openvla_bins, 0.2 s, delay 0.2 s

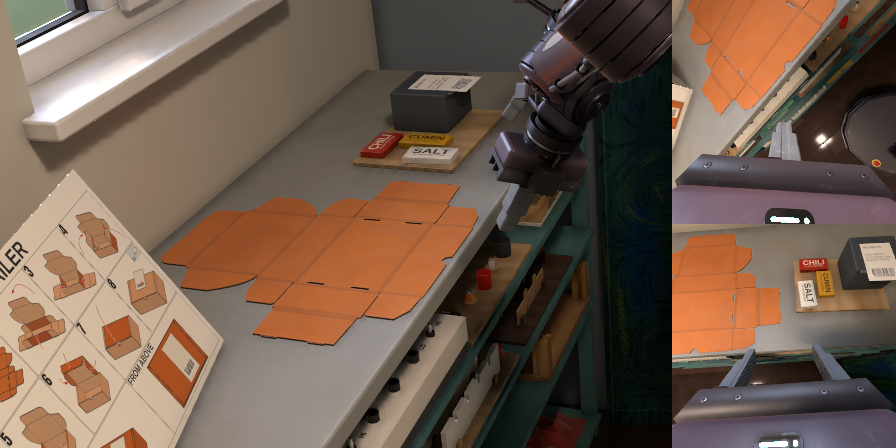R 283 -190 1725, -40 67 62, 41 -47 78, 80. L 223 -5 1455, -31 76 58, 94 13 33, 0. Base. Camera 774, -14 -89 -44

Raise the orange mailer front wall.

126 129 128 128 128 128 185 126 129 128 128 128 128 0 156 153 124
